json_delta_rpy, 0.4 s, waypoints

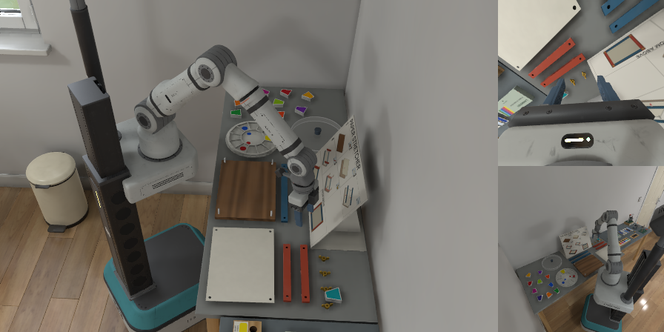R 293 -566 181, 6 -13 -99, 92 38 0, 62. Base. Camera -451 -1340 1414, 41 60 -69, 83 -55 1

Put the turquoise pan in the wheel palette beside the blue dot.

{"arm": {"position": {"x": -15.7, "y": -112.4, "z": -56.6}, "rotation": {"roll": -3.9, "pitch": -1.6, "yaw": -29.6}}, "base": {"forward": -0.3, "left": 0.0, "turn_left": 0.0}}
